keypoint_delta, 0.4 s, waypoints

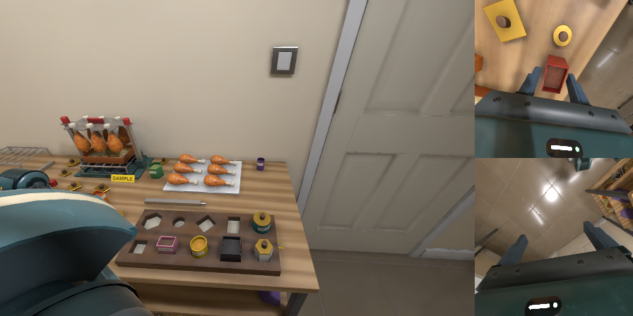R 499 195 -65, 0 100 0, -83 0 56, 110. L -457 481 300, 0 100 -1, 9 -1 -100, 52. Base. Head 34 34. Camera 526, 0 57 82, 100 0 0

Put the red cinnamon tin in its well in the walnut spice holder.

R500500500 L500503500497500539504499460
